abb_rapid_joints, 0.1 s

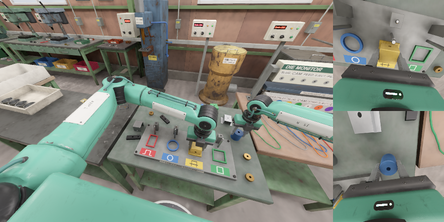R joints 90 51 -101 102 -92 79 -129, 585 -281 41, 0 1 -100, -1 -100 -1, 46. L joints 88 12 -96 110 85 -85 99, 434 -57 62, 1 -1 -100, 0 -100 1, 50. Torso joints 583. Base. Camera 136 18 559, 70 17 -69, 24 -97 0
T_ROB_R: MoveAbsJ [90.0,51.4,-100.5,101.9,-92.2,79.4,-128.8], vmax, fine, tool0;
T_ROB_R: g_MoveTo 46.4;
T_ROB_L: MoveAbsJ [87.8,11.8,-95.7,110.4,85.3,-84.6,98.7], vmax, fine, tool0;
T_ROB_L: g_MoveTo 49.8;
Set_torso [583.1];
Set_base [0.0,0.0,0.0];

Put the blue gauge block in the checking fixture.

T_ROB_R: MoveAbsJ [89.9,51.4,-100.5,101.9,-92.1,79.4,-128.9], vmax, fine, tool0;
T_ROB_R: g_MoveTo 36.4;
T_ROB_L: MoveAbsJ [87.8,11.8,-95.7,110.3,85.2,-84.6,99.2], vmax, fine, tool0;
T_ROB_L: g_MoveTo 64.8;
Set_base [0.1,0.1,0.0];
